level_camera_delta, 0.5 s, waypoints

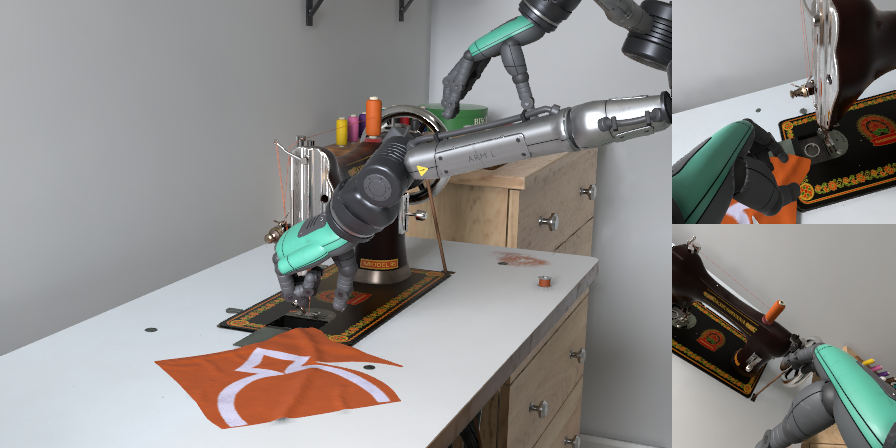R 213 156 1467, 0 100 0, -91 0 42, 96, tips 15 -12 123, 21 106 124, 4 106 125, -13 107 122, -28 104 102. L -14 344 1193, 12 91 40, 95 1 -31, 16, tips 15 -24 125, 15 -68 126, 6 -43 72, -10 -40 65, -21 -39 58. Camera 399, 0 21 98, 100 -1 0

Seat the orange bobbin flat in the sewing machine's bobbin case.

R499501500 L607500571500500500504t500503500i500498500m500500502r500500501l500500500
